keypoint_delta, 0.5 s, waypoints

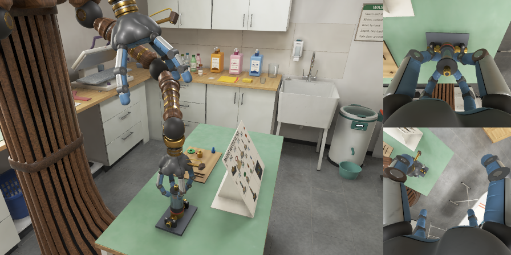R -102 200 679, 31 94 -15, -50 3 -87, 195, tips 0 -110 179, 109 0 179, 0 109 179, -109 0 179. L -65 696 860, 0 100 0, 39 0 -92, 49, tips 0 34 179, 34 0 179, 0 -35 179, -35 0 179. Base. Camera 847, 0 43 90, 100 0 0

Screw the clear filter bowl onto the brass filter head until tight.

R500500500t500500500i500500500m500500500r500500500 L500498500521501497482501504t500507499i506500499m500494500r492500499 B500500500
